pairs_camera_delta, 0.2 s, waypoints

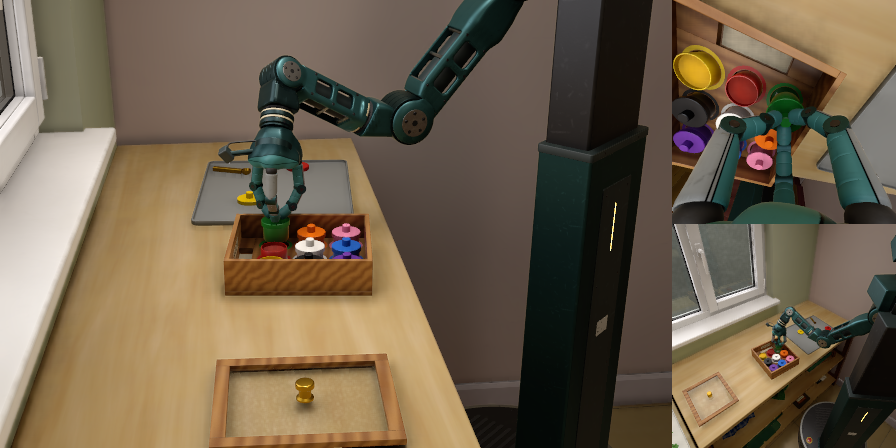R -108 -21 1727, -1 93 37, 13 -36 92, 8, tips 0 -11 151, 13 7 151, -9 5 151. Base. Camera 710, 0 -93 -37

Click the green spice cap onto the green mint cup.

position x=-1 y=+3 z=+1 rotation rx=+0.7 ry=+0.2 rz=-0.5 thumb thumb_x=+0 thumb_y=+20 thumb_z=-12 index index_x=-25 index_y=-16 index_z=-18 middle middle_x=+23 middle_y=-13 middle_z=-17 | base forward=-2 left=+0 turn_left=+0.0
